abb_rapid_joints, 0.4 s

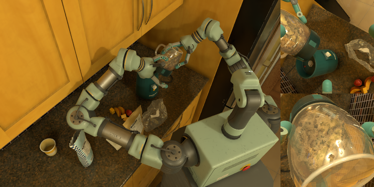R joints 75 25 -36 95 125 -113 76, 554 -43 1259, 18 69 -70, 86 23 45, 104, tips 0 -61 147, 51 31 147, -52 27 146. L joints 96 49 -61 116 -91 88 -136, 429 90 1308, 12 -69 -71, -99 0 -17, 126, tips 0 71 147, 62 -36 146, -61 -36 147. Torso joints 470. Base. Camera -235 461 2105, 57 -24 -78, -38 -93 1
T_ROB_R: MoveAbsJ [74.8,25.0,-36.3,95.2,125.4,-113.0,75.5], vmax, fine, tool0;
T_ROB_R: g_MoveTo 104.0;
T_ROB_R: Set_thumb [0.0,-61.0,146.7];
T_ROB_R: Set_index [51.4,30.9,146.8];
T_ROB_R: Set_middle [-52.2,27.4,146.4];
T_ROB_L: MoveAbsJ [96.4,48.8,-60.5,116.1,-90.5,87.6,-135.6], vmax, fine, tool0;
T_ROB_L: g_MoveTo 126.2;
T_ROB_L: Set_thumb [0.0,71.2,147.0];
T_ROB_L: Set_index [61.5,-35.5,146.3];
T_ROB_L: Set_middle [-61.4,-35.7,146.6];
Set_torso [469.9];
Set_base [0.0,0.0,0.0];

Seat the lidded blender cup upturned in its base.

T_ROB_R: MoveAbsJ [87.4,15.2,-48.3,80.5,123.4,-125.6,70.3], vmax, fine, tool0;
T_ROB_R: g_MoveTo 89.0;
T_ROB_R: Set_thumb [0.0,-26.9,141.8];
T_ROB_R: Set_index [11.3,7.1,137.7];
T_ROB_R: Set_middle [-10.7,6.0,136.5];
T_ROB_L: MoveAbsJ [92.5,54.8,-58.4,121.6,-91.0,83.0,-142.0], vmax, fine, tool0;
T_ROB_L: g_MoveTo 126.4;
T_ROB_L: Set_thumb [0.0,71.1,147.0];
T_ROB_L: Set_index [61.5,-35.4,146.2];
T_ROB_L: Set_middle [-61.2,-35.5,145.9];
